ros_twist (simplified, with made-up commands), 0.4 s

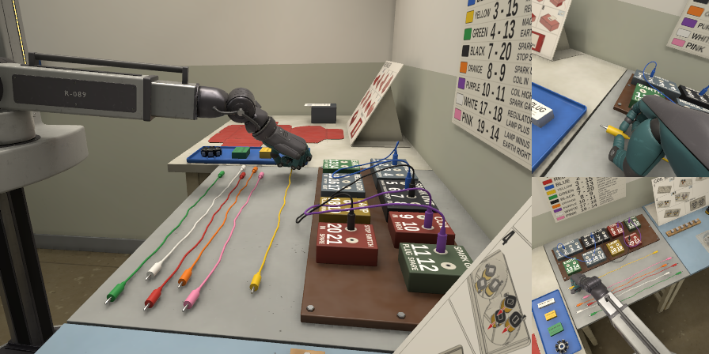R 692 245 16, -1 39 -92, 100 4 1, 0, tips 18 37 104, 19 58 104, 7 33 77, -8 28 70, -16 30 60. Base. Camera 829 -762 314, -19 93 -30, 98 20 -2

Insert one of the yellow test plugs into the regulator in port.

twist: {linear: {x: 0.000, y: 0.000, z: 0.008}, angular: {x: 0.00, y: 0.00, z: 0.00}}
gripper: {position: 0.000}
thumb: {thumb_x: 0.000, thumb_y: 0.000, thumb_z: 0.000}
index: {index_x: 0.002, index_y: 0.001, index_z: -0.002}
middle: {middle_x: 0.000, middle_y: 0.000, middle_z: -0.003}
ring: {ring_x: 0.000, ring_y: -0.001, ring_z: -0.002}
little: {little_x: 0.000, little_y: 0.000, little_z: 0.000}
cmd_vel: {linear: {x: 0.000, y: 0.000}, angular: {z: 0.000}}
